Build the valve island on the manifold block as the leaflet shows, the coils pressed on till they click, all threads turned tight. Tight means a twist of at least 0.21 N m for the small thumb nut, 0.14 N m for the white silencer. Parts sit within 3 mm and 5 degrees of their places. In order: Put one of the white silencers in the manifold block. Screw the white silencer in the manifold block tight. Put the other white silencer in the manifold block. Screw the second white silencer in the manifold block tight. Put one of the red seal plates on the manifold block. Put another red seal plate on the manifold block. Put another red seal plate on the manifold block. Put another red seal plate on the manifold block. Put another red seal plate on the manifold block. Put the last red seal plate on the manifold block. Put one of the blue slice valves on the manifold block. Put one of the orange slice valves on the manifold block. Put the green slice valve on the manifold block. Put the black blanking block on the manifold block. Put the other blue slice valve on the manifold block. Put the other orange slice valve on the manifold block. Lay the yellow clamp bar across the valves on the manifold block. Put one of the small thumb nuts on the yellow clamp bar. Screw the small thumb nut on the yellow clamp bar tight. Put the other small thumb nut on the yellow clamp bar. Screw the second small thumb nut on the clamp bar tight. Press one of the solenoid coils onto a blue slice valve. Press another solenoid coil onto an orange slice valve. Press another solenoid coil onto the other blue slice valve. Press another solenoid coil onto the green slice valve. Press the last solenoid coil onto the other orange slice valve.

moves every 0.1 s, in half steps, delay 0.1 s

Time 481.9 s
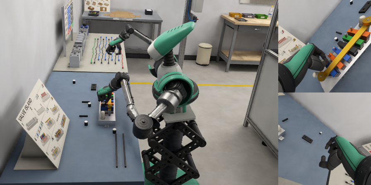C526 R465667746500600500400500491016t517525606i517568608m507544574r490540566l479539559e556661776 L461698621497600503596503473000t518457621i518451621m507455562r490456556l478458551e515684539

Lt502469482
Lt502468481
Lt502467481i506530480
L495494490t502468482i506530481
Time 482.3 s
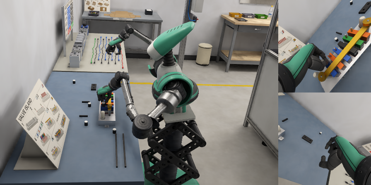C526 R465666746500600500400500491016t517525606i517568608m507544574r490540566l479539559e556661776 L461698621498600503596503473000t519458622i517451622m507455562r490456556l478458551e515684539

L497476489499500499500t499481490i503517490m500500502r500502502l501501502
L495458487t496504500i499496499m500501504r500504505l501501503
L493452480499506501500t495519503i498482502m499501510r500501506l501502507
L493458469499514501500t495522504i498482502m499502509r500501505
